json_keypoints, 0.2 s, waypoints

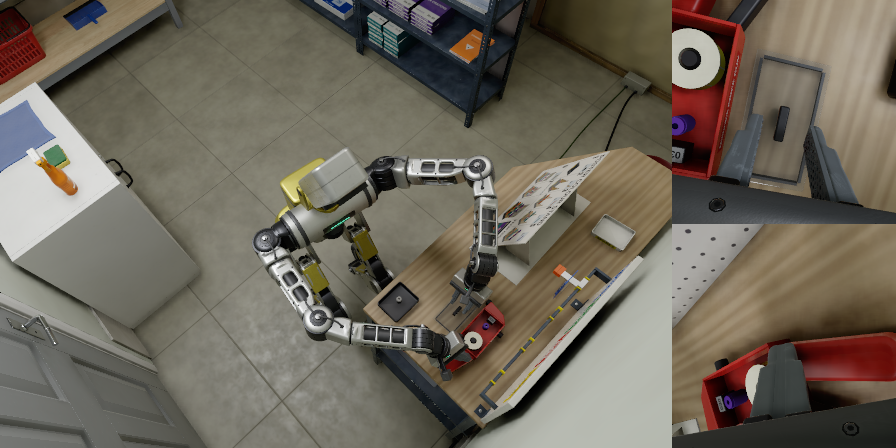R 635 88 47, 42 51 -75, -2 -82 -57, 0. L 503 172 66, 7 -33 -94, -98 -19 -1, 36. Base. Camera 768 -284 1544, -44 18 -88, 55 83 -10
{"right": {"points": [584.3, 26.8, 137.1, 634.7, 96.1, 52.6, 634.4, 79.7, 41.2]}, "left": {"points": [495.0, 211.6, 179.1, 476.0, 166.4, 66.0, 530.8, 177.0, 66.4]}, "base": [0.0, 0.0, 0.000]}

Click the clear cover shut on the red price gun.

{"right": {"points": [585.8, 28.3, 125.0, 635.0, 96.5, 38.7, 634.4, 79.7, 27.5]}, "left": {"points": [496.3, 211.6, 177.0, 477.1, 166.4, 64.0, 531.8, 177.0, 64.2]}, "base": [0.1, 0.0, 0.000]}
